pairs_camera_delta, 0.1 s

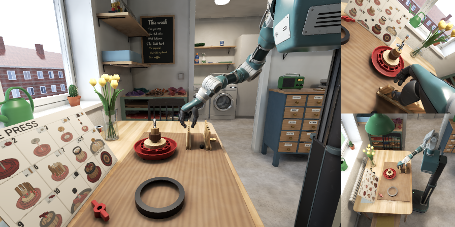R 90 58 804, 1 97 23, -99 -2 11, 20, tips 15 29 125, 24 65 125, 6 64 125, -10 40 66, -22 39 60. Base. Camera 1136, -1 -97 -24

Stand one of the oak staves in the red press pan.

position x=+0 y=+0 z=+0 grip=+1 thumb thumb_x=+0 thumb_y=-1 thumb_z=+0 index index_x=+0 index_y=+0 index_z=-1 middle middle_x=+0 middle_y=+0 middle_z=+1 ring ring_x=+0 ring_y=+0 ring_z=+1 little little_x=+1 little_y=+0 little_z=+1
